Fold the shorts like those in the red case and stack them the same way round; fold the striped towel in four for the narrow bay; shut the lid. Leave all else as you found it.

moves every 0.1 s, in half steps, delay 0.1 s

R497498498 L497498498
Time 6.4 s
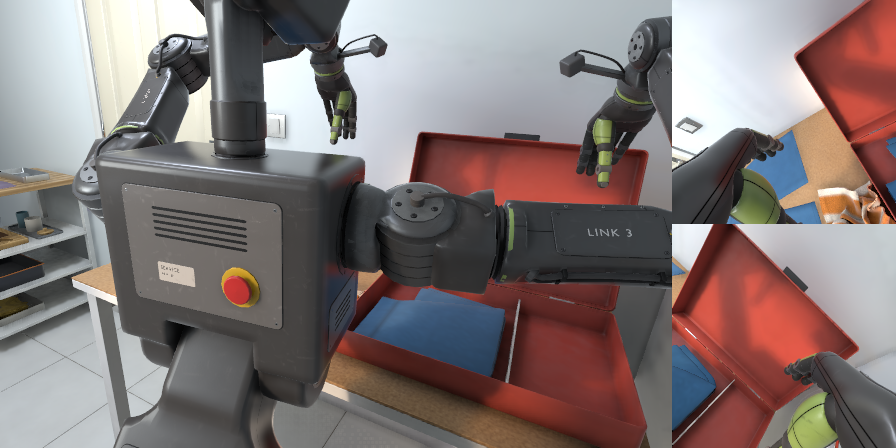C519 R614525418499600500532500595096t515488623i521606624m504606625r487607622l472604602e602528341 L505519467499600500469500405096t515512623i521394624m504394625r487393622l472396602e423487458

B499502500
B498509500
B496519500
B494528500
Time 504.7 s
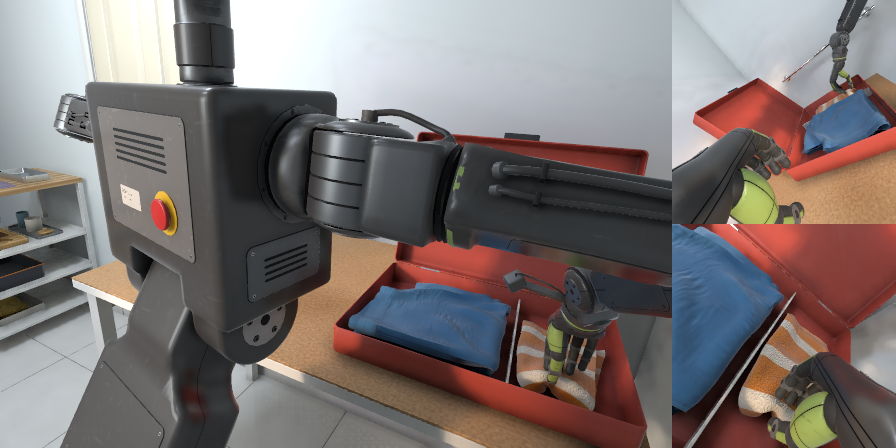C519 R599605389495599491547510587022t515529625i521565625m504566625r488566622l472568609e578518306 L477569477546588493413547513041t515482624i521425625m504425625r487424622l472423610e366514467

R498518499
R498516499
R498514499
R498510499
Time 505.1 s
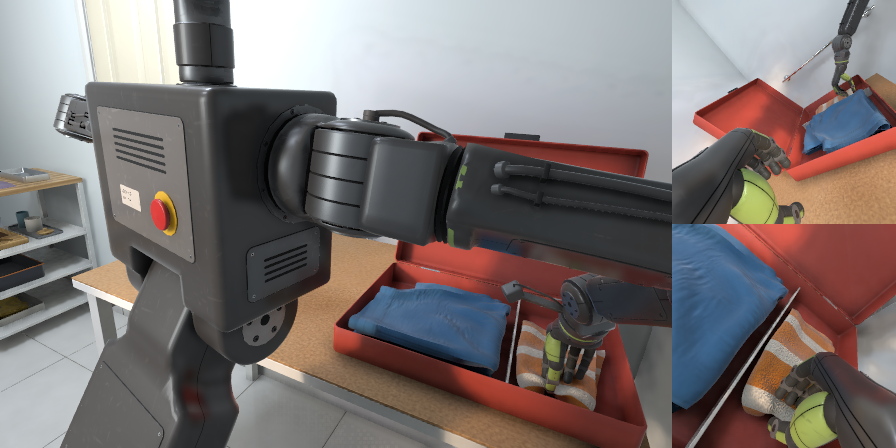C519 R599609389496599491547510587021t515529625i521565625m504565625r488566622l472568609e579519308 L477569477547588493413547513041t515482624i521425625m504425625r487424622l472423610e366514467

hold
R498504499
Ri500502501m500501501
Ri500503501
Rm500502502
R499502497499500502500r499500500
R499492497i500504501
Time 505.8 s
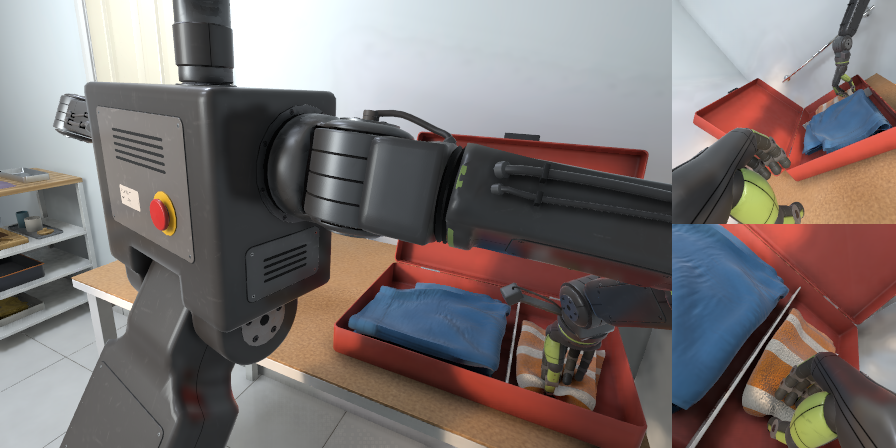C519 R599610389496600491547510587020t515529625i521564625m504564625r488566622l472568609e579520309 L477569477547588493413547513041t515482624i521425625m504425625r487424622l472423610e366514467

R499480497m499503501
R498464499
R500450500i500502500r501500500
R501444506504500498500i500499500m500500499
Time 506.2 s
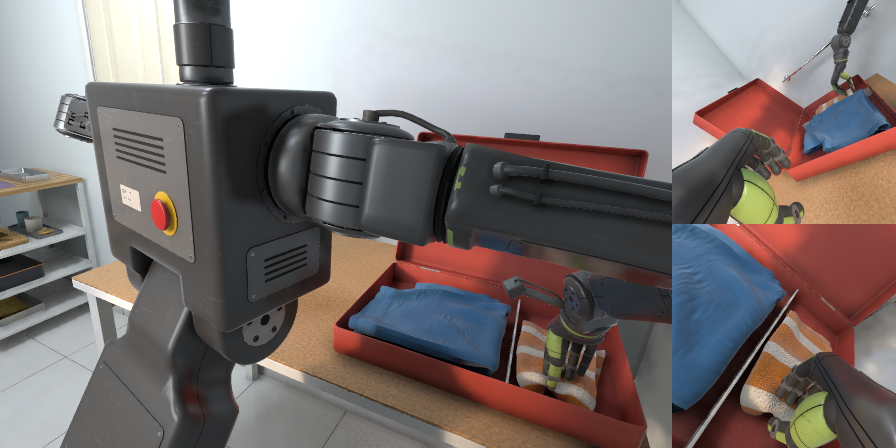C519 R599606389495599491548510587023t515529625i521567626m503566626r487566622l472568609e578519307 L477569477546588493413547513041t515482624i521425625m504425625r487424622l472423610e366514467

R504444512508500495500i500498499m501499499
R507450519508500495500
R509454523507500497500t500497500i500501500m500502500r500503500l500502500
R508458524507500497500i500502500
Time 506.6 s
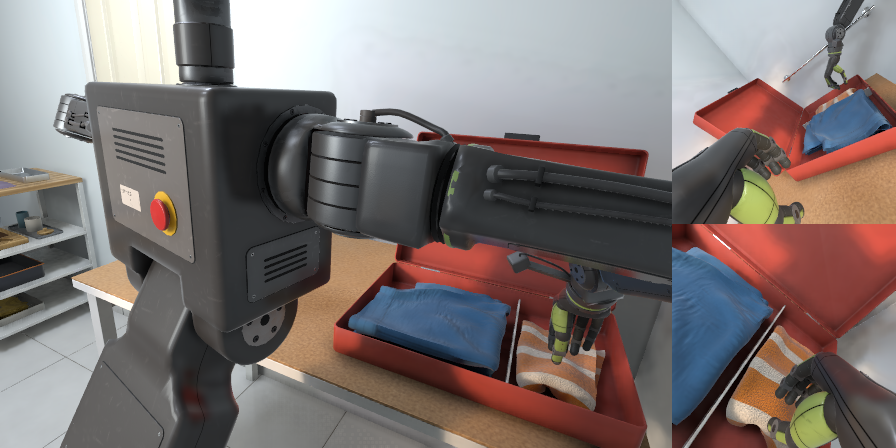C519 R600595392498600495548505588022t515528625i521565625m504566625r488566622l472568609e577517304 L477569476547588493413547513041t515482624i521425625m504425625r487424622l472423610e366514467

R508464524508500495500t500495500i500505500m500504500r500505500l500505500
R508468524508500495500
R508470524507500497500t500496500i500504500m500503500r500503500l501504500
R506478520504500498500m500502500
